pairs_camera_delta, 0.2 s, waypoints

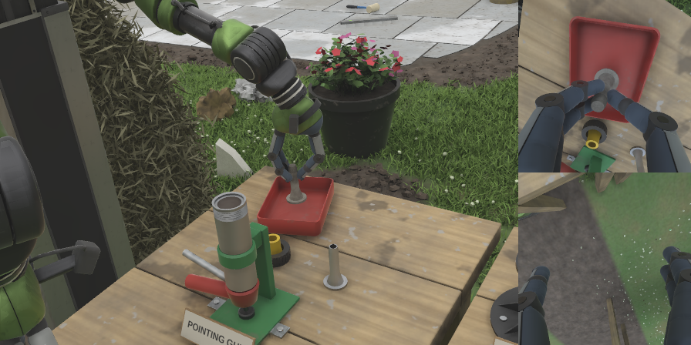R -197 201 540, 15 89 42, 60 25 -76, 126, tips 0 -75 146, 12 74 147, -12 74 147. L 69 -1 1120, 1 86 51, 97 11 -21, 3, tips 0 10 144, 12 -9 146, -12 -12 146. Camera 640, -11 -87 -48

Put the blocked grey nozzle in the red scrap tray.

R: position x=+0 y=+0 z=+0 | L: position x=+2 y=+20 z=+11 rotation rx=-0.1 ry=+0.0 rz=-0.2 grip=-3 thumb thumb_x=+0 thumb_y=-11 thumb_z=-5 index index_x=+0 index_y=+10 index_z=-5 middle middle_x=+0 middle_y=+12 middle_z=-5
